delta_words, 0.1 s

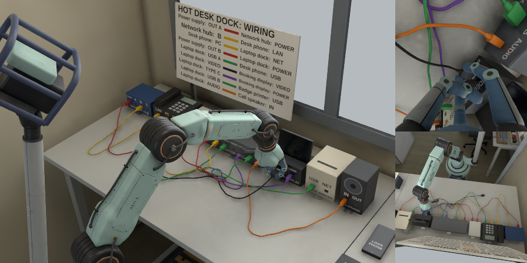R 179 1137 1323, 16 97 19, 67 -25 70, 24, tips 0 28 102, 16 4 148, -15 3 148. Base. Camera 1179, -4 58 81, 100 7 0

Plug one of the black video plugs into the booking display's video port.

R right 3 ccw 3 close 15t500500500i476499488m525499488
